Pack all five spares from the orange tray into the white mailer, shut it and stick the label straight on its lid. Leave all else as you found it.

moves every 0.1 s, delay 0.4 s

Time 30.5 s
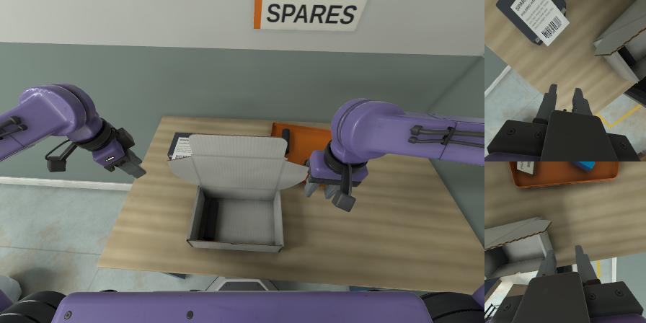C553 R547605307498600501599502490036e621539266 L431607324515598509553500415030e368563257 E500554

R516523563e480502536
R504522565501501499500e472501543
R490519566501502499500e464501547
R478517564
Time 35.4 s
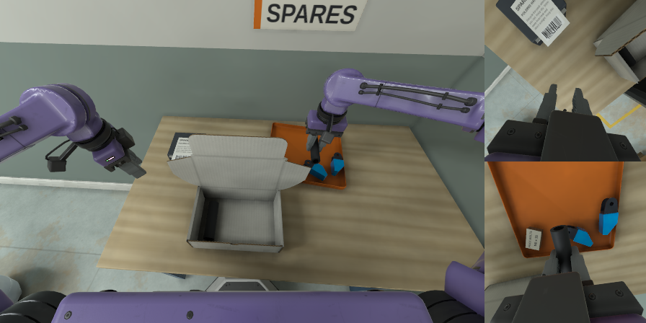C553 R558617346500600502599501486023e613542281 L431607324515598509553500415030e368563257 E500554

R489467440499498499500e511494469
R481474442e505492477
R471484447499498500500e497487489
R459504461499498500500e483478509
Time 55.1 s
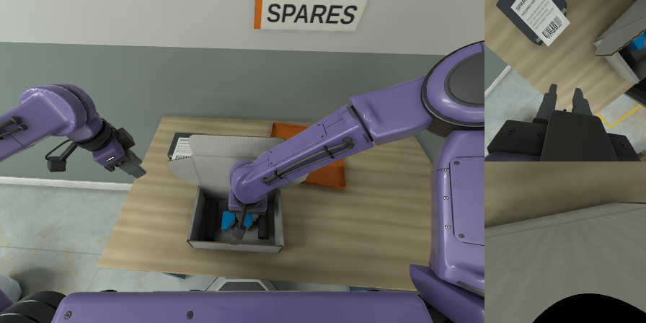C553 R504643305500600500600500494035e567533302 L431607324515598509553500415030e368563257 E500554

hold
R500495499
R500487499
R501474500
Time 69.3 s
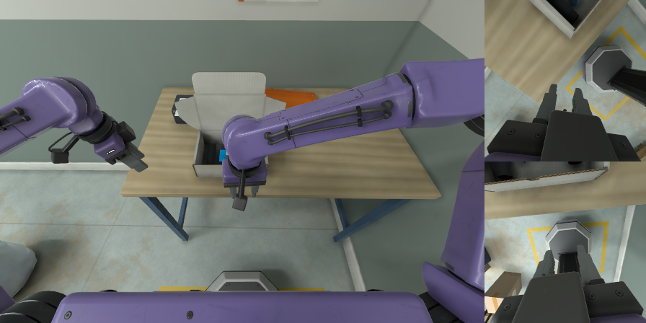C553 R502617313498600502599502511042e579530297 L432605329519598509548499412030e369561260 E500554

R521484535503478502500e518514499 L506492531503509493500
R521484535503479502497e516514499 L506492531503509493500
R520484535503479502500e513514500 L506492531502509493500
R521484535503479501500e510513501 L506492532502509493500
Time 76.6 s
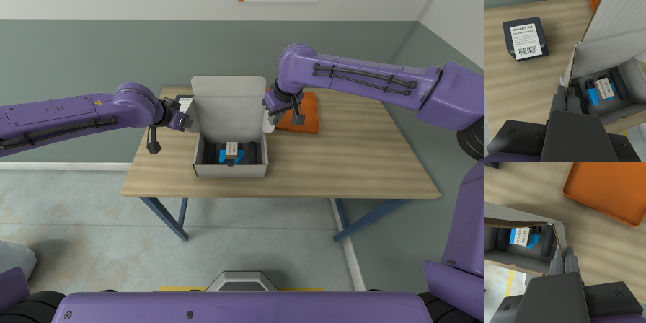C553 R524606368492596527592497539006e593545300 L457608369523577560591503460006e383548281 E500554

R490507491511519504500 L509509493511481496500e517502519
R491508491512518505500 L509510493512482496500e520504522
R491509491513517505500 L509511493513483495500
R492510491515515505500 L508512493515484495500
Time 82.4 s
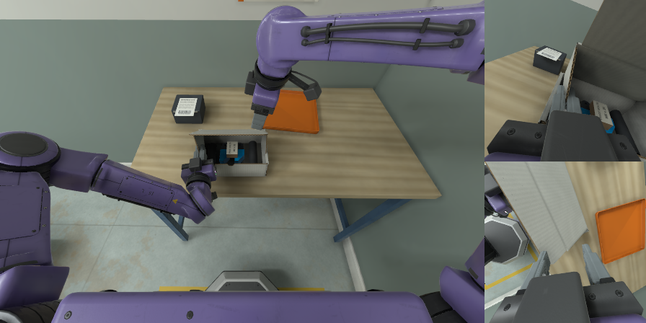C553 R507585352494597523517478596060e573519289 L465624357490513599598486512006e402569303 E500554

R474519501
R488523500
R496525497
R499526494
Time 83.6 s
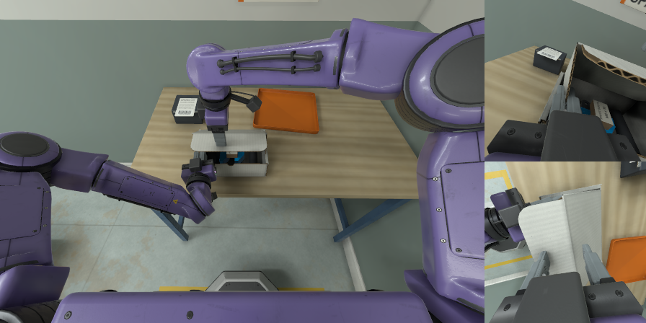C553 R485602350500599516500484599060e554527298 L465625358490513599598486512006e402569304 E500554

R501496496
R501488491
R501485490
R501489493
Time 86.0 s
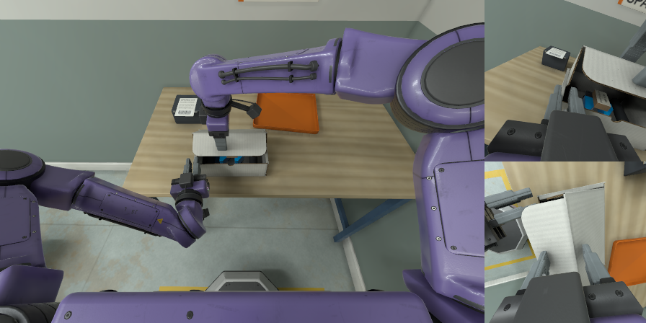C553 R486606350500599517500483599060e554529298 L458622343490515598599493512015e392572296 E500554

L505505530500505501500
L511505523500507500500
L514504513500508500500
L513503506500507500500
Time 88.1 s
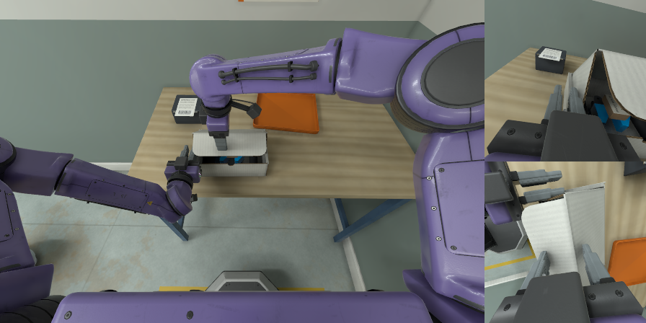C553 R486606350500599517500483599060e554529298 L457624357501517599600500499015e393561296 E500554

L500506500
L500506500
hold
hold
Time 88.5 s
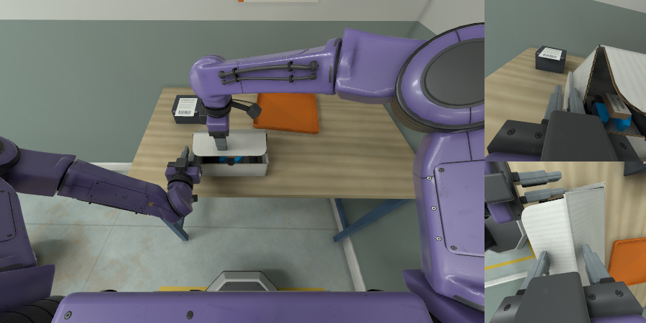C553 R486606351500599517500483599060e554529299 L457626358501516599600500499015e394562297 E500554

R500506507501500500500 L500507500
R500511511502500500500
R501517515504500499500
R501520516507500499500
R501521514510500500500
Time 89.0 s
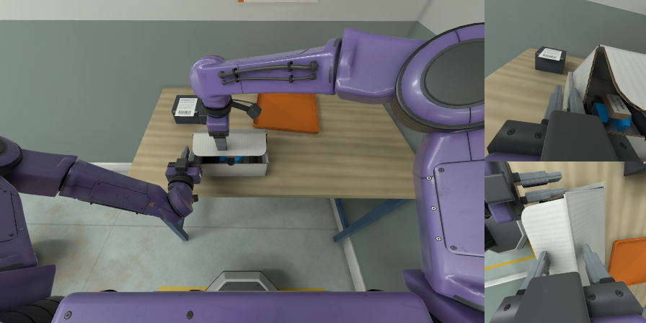C553 R486606351500599517500483599060e554529299 L457626358501515599600499499015e394562297 E500554

R501520511512500500500
R500519506515500500500e493493494
R500518503517500499500
R500517501516500499500 L499508501
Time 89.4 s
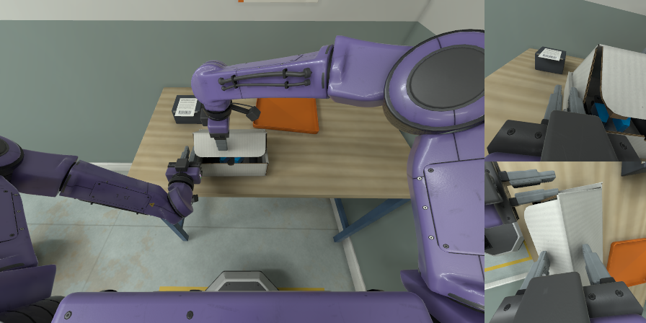C553 R486610354500598521500479598060e553531300 L457626358501515599600499499015e394563298 E500554

R500515499513500500500
R500515498508500500500
R500514496502500500500
R500513493494500500500
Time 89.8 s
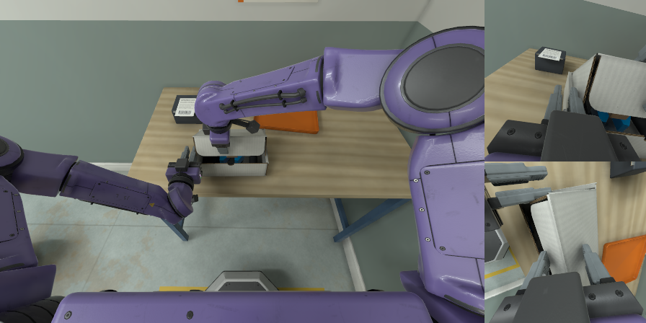C553 R486616356500593537500463593060e550528298 L457626358501515599600499499015e394563298 E500554

R500510492487500500500
R500509491481501500500
R500508490478500500500
R500509491477500500500
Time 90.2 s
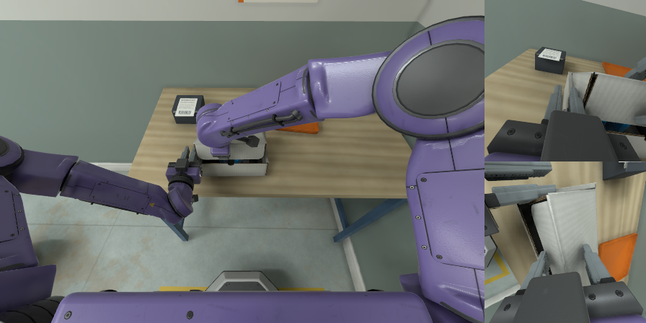C553 R486621355500588548500452588061e546525295 L457626358501514599600499499015e394563298 E500554

R500510493478500500500 L500507500
R500509495481500500500
R500508497484500500500
R500508498486500500500
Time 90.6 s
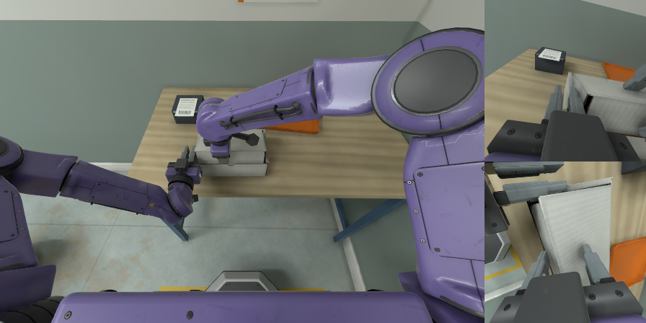C553 R486623352501595532501468595061e550530299 L457626358501514599600499499015e394563298 E500554

R500508499487500501500
R500508499488499501500
R500508500490499500500
R500508500491500500500
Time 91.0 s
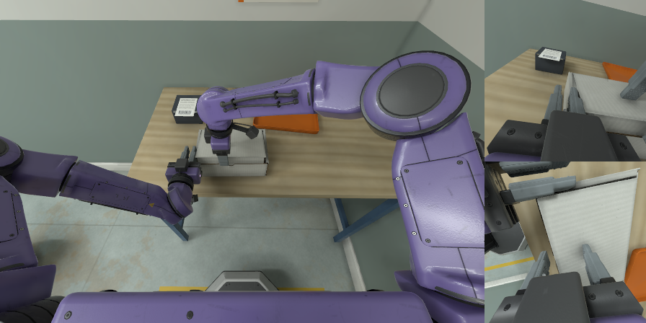C553 R486625350501599510501490599060e551538304 L457626358501514599600499499015e394563297 E500554

R500509500492500500500
R500508500
hold
hold
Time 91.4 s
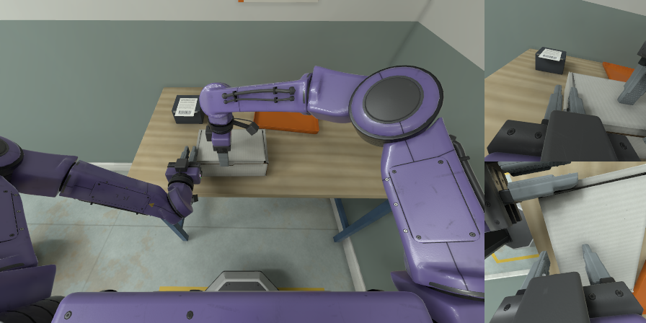C553 R486627349500600496500504600060e550544307 L457626358501514599600500499015e394563298 E500554

hold
R500493501 L497499500
R502483501e504495499 L494492500497500502500
R510472506 L490489501498501508500
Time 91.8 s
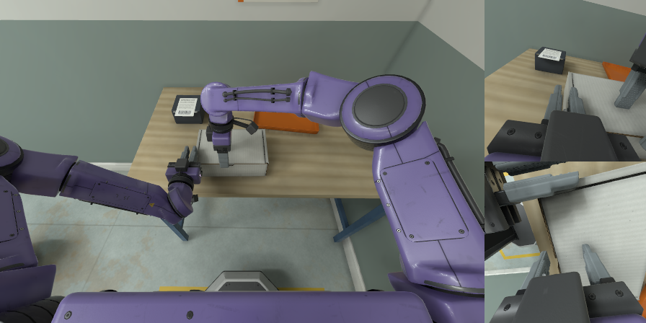C553 R486629349500600491501509600060e550546307 L457626358501514599600499499015e394563297 E500554

R522466510501500500500 L486488500500501514500
R538469517502500500500 L481490500501501519500
R550476522503500500500 L478491500501501521500
R556483525503500500500 L476492504502501523500
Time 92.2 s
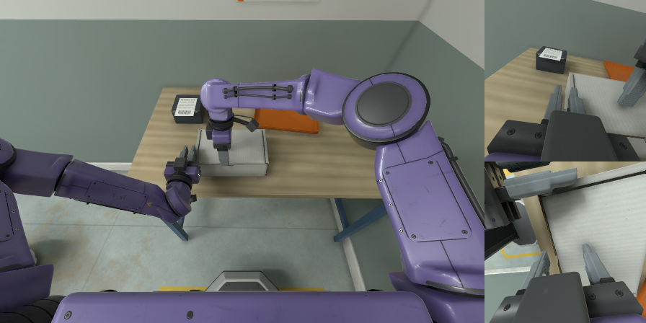C554 R487624349500599490501510599060e551544306 L456624357501517599600502499015e392559295 E500554

R558484527503500500500e538495497 L477494508502501523500
R558484526503500499500e537498496 L481496512502502523500
R558484526503500499500 L486498515501502523500
R554486524503500499500 L491500516502501523500e522484512
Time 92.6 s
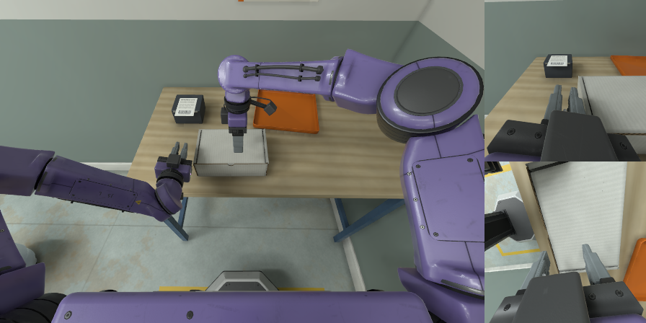C553 R502614356500600493501507600060e562539305 L448620358498515599596526497015e390553292 E500554

R548488522503500500500 L494501518502501523500e530481516
R537491517 L496503520502501522500e535484518
R527493512 L498503523502501522500e538484518
R514496507 L499504525501501522500e542488518
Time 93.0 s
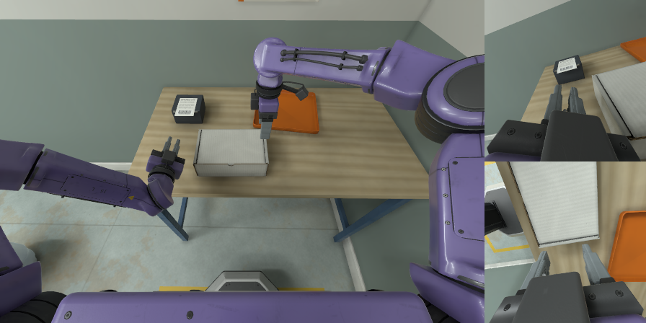C553 R520609364500600497500503600060e572538304 L443619362497513599587549496015e392548292 E500554

R506498503 L499504526501501523500e539492516
L499504527502501523500e534498514
L499504526502501523500
L499504526502502523500
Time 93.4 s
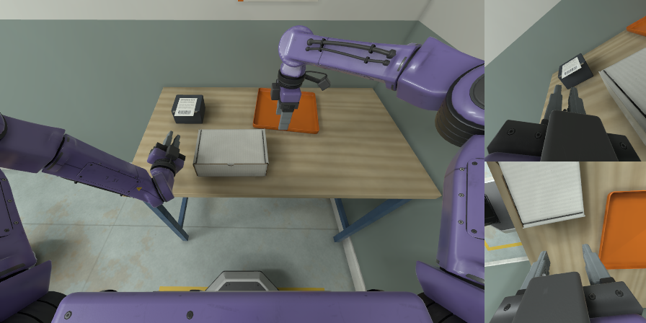C553 R532606370500600499500501600060e579539302 L441620369496509600570571497015e403543297 E500554

L500504526501502522500
L500504525501502522500
L500504524501501522500
L500505521501501523500
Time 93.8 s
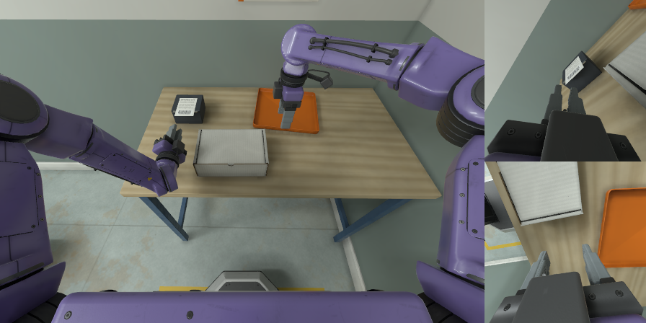C553 R533606371500600499500501600060e580539302 L441622379495505600547588498015e416541303 E500554

L500505520502501522500
L499509522501501518500e524514508
L499514525501501512500e529519509
L500517523e524521508
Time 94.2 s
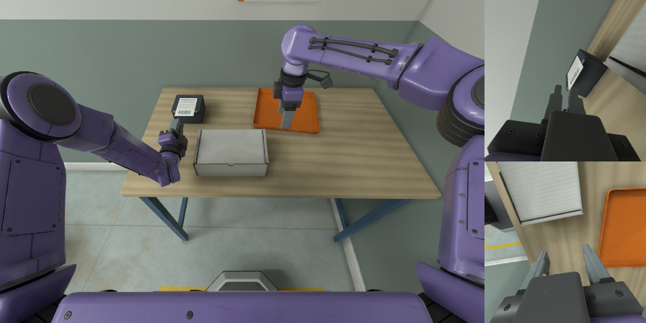C553 R533606370500600499500501600060e580539302 L441623388496503600521598498015e425543306 E500554

L501517516500500503500
L500512508
L499506503
hold
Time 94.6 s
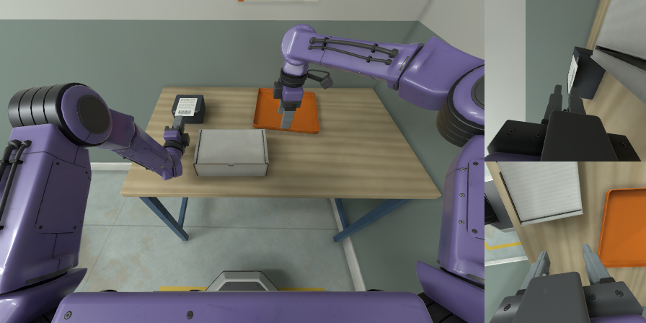C553 R533606370500600499500501600060e580539302 L441627397498500600500600500015e437550310 E500554

hold
hold
L501500508500501499509e508503501
L501499516e515505501
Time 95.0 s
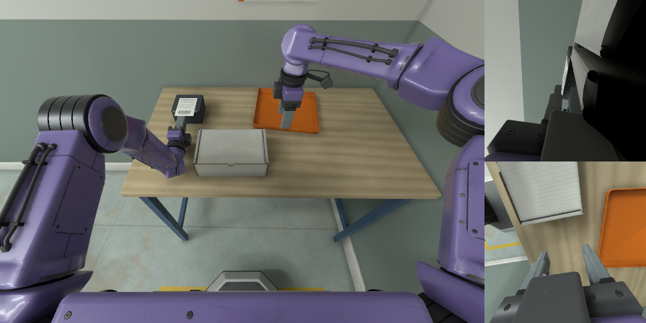C553 R533606370500600499500501600060e580539302 L441630399498500600499600500015e438553311 E500554

L502499521500502499500e514509502
L502499520500502500500e509508501
L501499513
L500499506
hold
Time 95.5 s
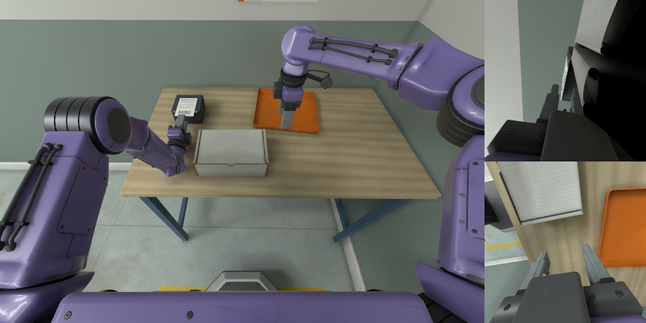C553 R533606371500600499500501600060e580539302 L441631401498500600500600500024e440555311 E500554

hold
hold
R500500500500500500495 L500500500500500500495
hold
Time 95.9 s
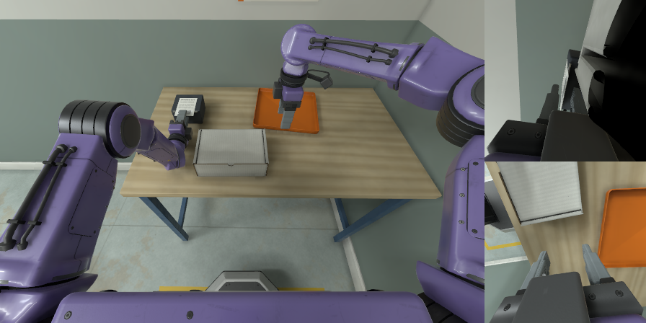C554 R533606370500600499500501600060e580539302 L442630407500500600500600500024e442557311 E500554

R500500500501500500495
L500500500500500500495
R500500500500500500495
L500500500500500500496
R500500500500500500495
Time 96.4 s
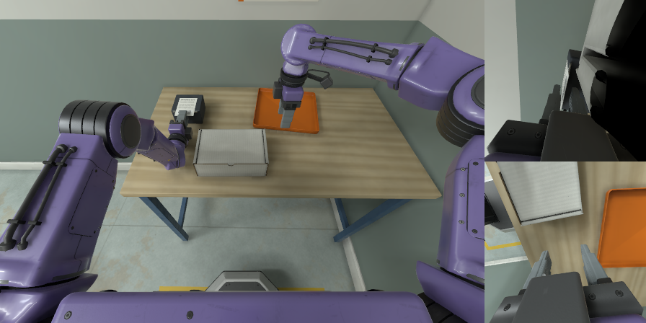C553 R533606370500600499500501600049e580539302 L442630407500500600500600500019e442557311 E500554

L500500499500500500497
R500500500500500500495
L500500500500500500497
R500500500500500500495 L500500500
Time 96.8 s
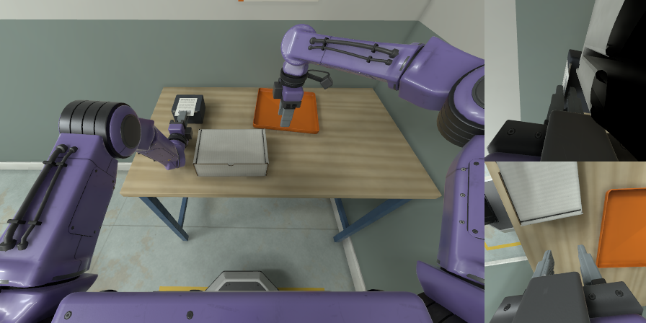C553 R533606371500600499500501600045e580539302 L441630407500500600500600500010e442557311 E500554

L500502500
R500500500500500500495
hold
R500500500500500500495
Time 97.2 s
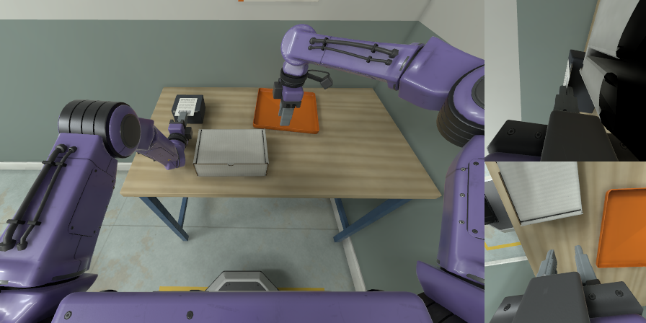C553 R533606371500600499500501600035e579539302 L441630407500500600500600500000e442557311 E500554

hold
R500500501500500500495
hold
R499500500500500500496
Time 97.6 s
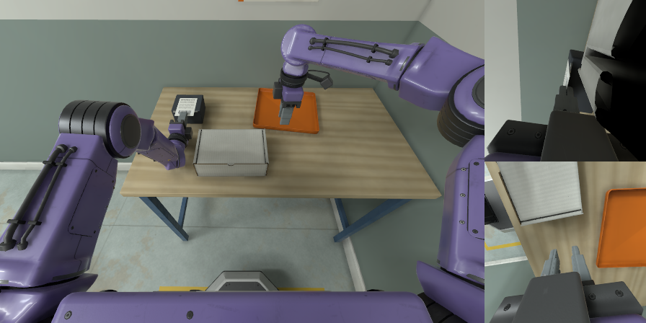C553 R533606371500600499500501600025e580538302 L442630407500499600500600501000e442557311 E500554

hold
R500500500500500500497
hold
R500500501500500500497
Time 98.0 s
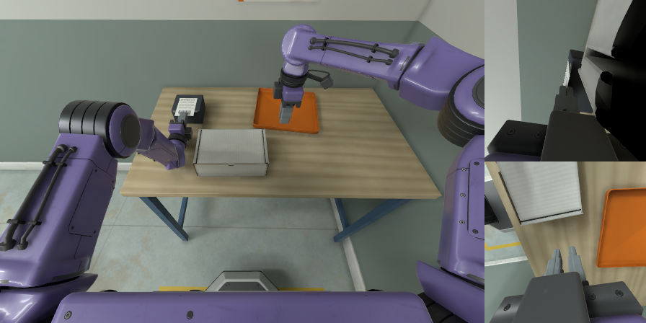C553 R533606371500600499500501600010e580538302 L442630407500499600500600501000e442557311 E500554

hold
hold
hold
L500500500
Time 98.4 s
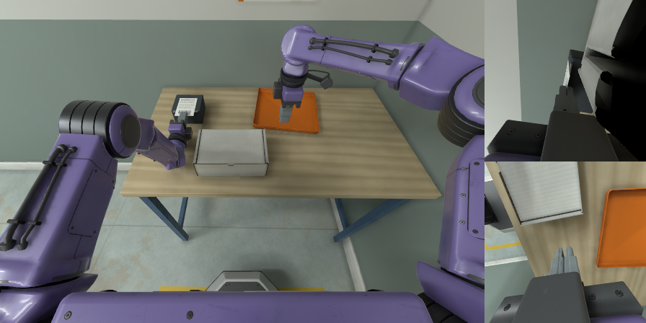C553 R533606371500600499500501600005e580538302 L442630407500499600500600501000e442557311 E500554

L500492499
L500482498
L501466496
L503457491
L512456482499500500500
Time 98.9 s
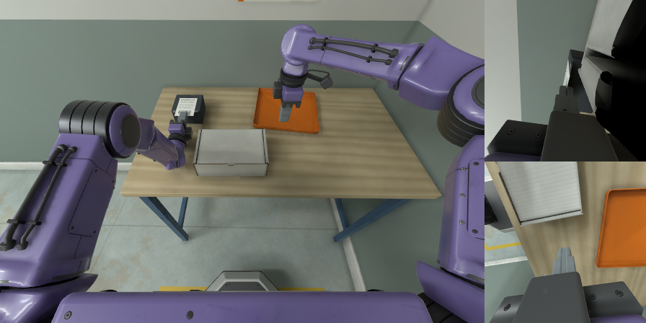C553 R533606371500600499500501600000e580538302 L441630407500500600500600500000e442556311 E500554

L522466473498500500500
L534480463497500500500
L542490457496500500500
L546497453496499500500
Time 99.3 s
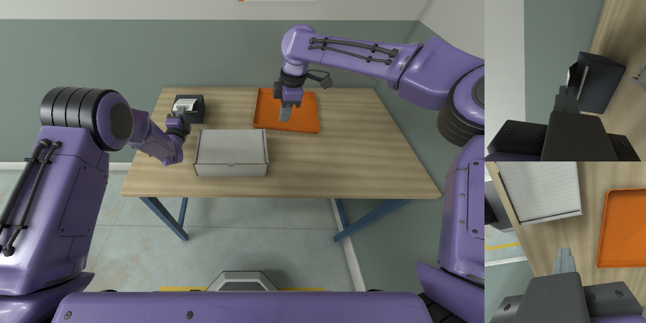C553 R533606371500600499500501600000e580538302 L442620405500500600500600500000e443547308 E500554

R499500499 L547499451496499500500e514480485
R492502499 L547500450495499500500e506483488
R483504500 L547499451495500500500e507485488
R469508500 L547500451495500500500e503490491
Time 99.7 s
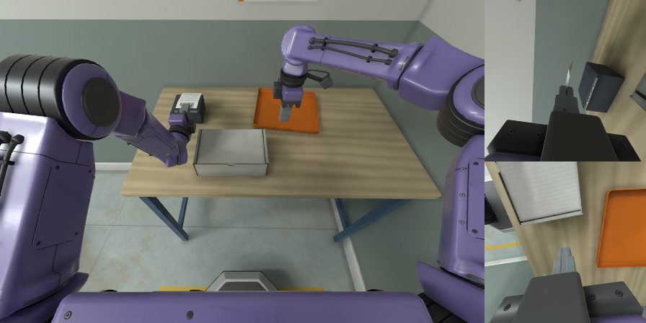C553 R533606371500600499500501600000e580538302 L454611392500504600500600496000e450532300 E500554

R458511499 L547500452496500500500e502494494
R449513499 L546500453496500500500e505496495
R443514499501499500500 L543501456496500500500e511498496
R440515499 L535510464496500500500e508510506
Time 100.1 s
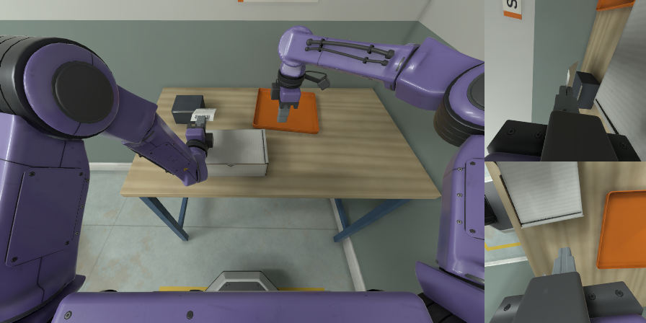C553 R531607371500600499500501600000e578539303 L468611377499510600501600490000e452528297 E500554

R440515499 L526520473e505521515
R443518499 L515528485e501530521
R450521499 L507531494e499533522
R467525500501499501500 L502528499e498529518
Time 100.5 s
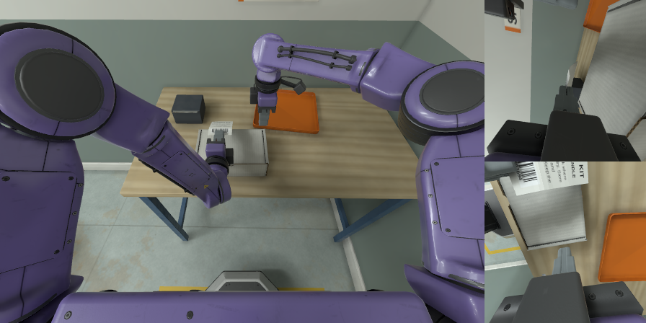C553 R515611370500600499500501600000e566542306 L484611360499515599500599485000e454525294 E500554

R484526500 L500522500
R496525500 L500513499
R500520500
R500513499
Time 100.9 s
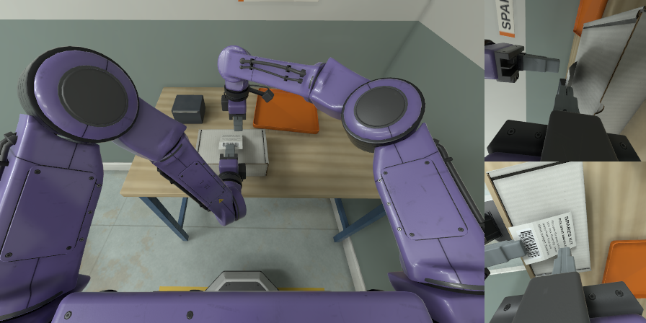C554 R493618370501600499499501600000e547551308 L491620353499517598501599483000e455537302 E500554

hold
L500500500
hold
hold
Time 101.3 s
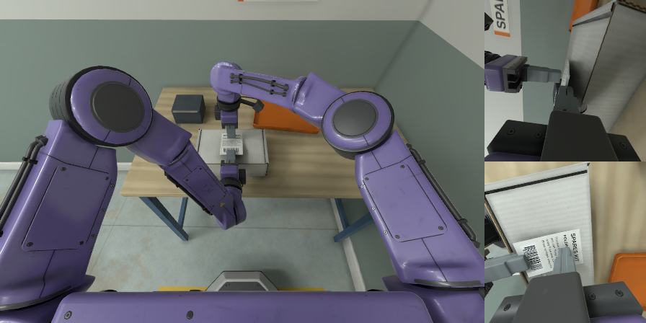C553 R490626370500600500499500600000e545554309 L491625353499517599500599483000e455540303 E500554

hold
R500500500
R500504501500500499500
R500508501
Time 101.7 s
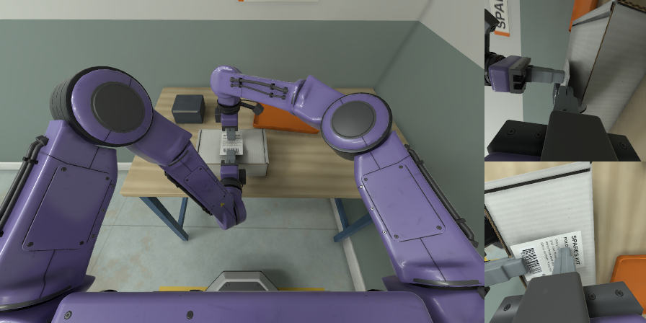C553 R491627370500600500499500600000e546554309 L491625353499517599501599483000e456540303 E500554

R500508500
R500506500
hold
hold
